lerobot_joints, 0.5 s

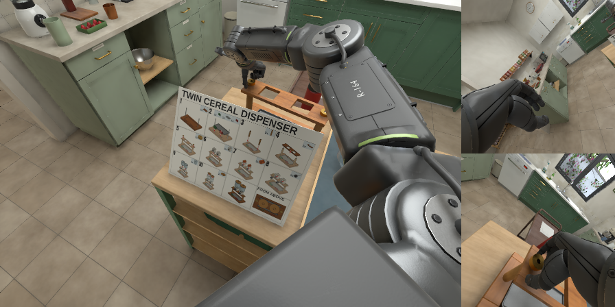R joints 97 40 -121 53 72 -69 92, 651 -464 185, 0 0 -100, 33 -94 0, 23, tips 12 15 104, 13 66 105, 5 36 62, -8 34 55, -18 33 50. L joints 115 73 -92 96 102 -52 -9, 573 330 455, 36 -11 -93, -79 50 -36, 16, tips 13 -25 105, 20 -53 105, 5 -54 106, -8 -34 55, -18 -33 50. Torso joints 850. Base. Head -33 52. Camera 119 -40 633, 52 -33 -79, -54 -84 0
{"right_j1.pos": 96.5, "right_j2.pos": 40.1, "right_j3.pos": -121.3, "right_j4.pos": 52.8, "right_j5.pos": 71.8, "right_j6.pos": -68.5, "right_j7.pos": 92.4, "right_grip.pos": 29, "right_thumb_x.pos": 12.2, "right_thumb_y.pos": 15.3, "right_thumb_z.pos": 104.1, "right_index_x.pos": 12.8, "right_index_y.pos": 65.9, "right_index_z.pos": 105.2, "right_middle_x.pos": 5.4, "right_middle_y.pos": 36.2, "right_middle_z.pos": 62.2, "right_ring_x.pos": -8.4, "right_ring_y.pos": 33.6, "right_ring_z.pos": 55.4, "right_little_x.pos": -18.1, "right_little_y.pos": 33.1, "right_little_z.pos": 50.3, "left_j1.pos": 115.1, "left_j2.pos": 73.0, "left_j3.pos": -92.3, "left_j4.pos": 96.0, "left_j5.pos": 102.3, "left_j6.pos": -52.1, "left_j7.pos": -8.7, "left_grip.pos": 20, "left_thumb_x.pos": 12.9, "left_thumb_y.pos": -24.7, "left_thumb_z.pos": 104.6, "left_index_x.pos": 19.7, "left_index_y.pos": -53.2, "left_index_z.pos": 105.3, "left_middle_x.pos": 5.3, "left_middle_y.pos": -53.8, "left_middle_z.pos": 105.6, "left_ring_x.pos": -7.9, "left_ring_y.pos": -34.0, "left_ring_z.pos": 55.3, "left_little_x.pos": -17.7, "left_little_y.pos": -33.0, "left_little_z.pos": 50.2, "t1.pos": 849.6, "forward.pos": 0.0, "left.pos": 0.0, "turn_left.pos": 0.0, "pan.pos": -32.5, "tilt.pos": 52.0}

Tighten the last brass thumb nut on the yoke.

{"right_j1.pos": 99.0, "right_j2.pos": 44.3, "right_j3.pos": -122.2, "right_j4.pos": 63.4, "right_j5.pos": 68.9, "right_j6.pos": -71.0, "right_j7.pos": 98.3, "right_grip.pos": 26, "right_thumb_x.pos": 12.3, "right_thumb_y.pos": 15.2, "right_thumb_z.pos": 104.1, "right_index_x.pos": 12.6, "right_index_y.pos": 60.2, "right_index_z.pos": 105.2, "right_middle_x.pos": 5.4, "right_middle_y.pos": 36.2, "right_middle_z.pos": 62.3, "right_ring_x.pos": -8.4, "right_ring_y.pos": 33.6, "right_ring_z.pos": 55.3, "right_little_x.pos": -18.0, "right_little_y.pos": 33.2, "right_little_z.pos": 50.1, "left_j1.pos": 115.1, "left_j2.pos": 73.0, "left_j3.pos": -92.3, "left_j4.pos": 95.9, "left_j5.pos": 102.4, "left_j6.pos": -52.1, "left_j7.pos": -8.8, "left_grip.pos": 21, "left_thumb_x.pos": 12.9, "left_thumb_y.pos": -24.5, "left_thumb_z.pos": 104.6, "left_index_x.pos": 20.2, "left_index_y.pos": -52.9, "left_index_z.pos": 105.3, "left_middle_x.pos": 5.2, "left_middle_y.pos": -53.5, "left_middle_z.pos": 105.5, "left_ring_x.pos": -7.9, "left_ring_y.pos": -34.0, "left_ring_z.pos": 55.4, "left_little_x.pos": -17.5, "left_little_y.pos": -33.1, "left_little_z.pos": 50.2, "t1.pos": 849.6, "forward.pos": 0.0, "left.pos": 0.1, "turn_left.pos": 0.0, "pan.pos": -32.5, "tilt.pos": 52.0}
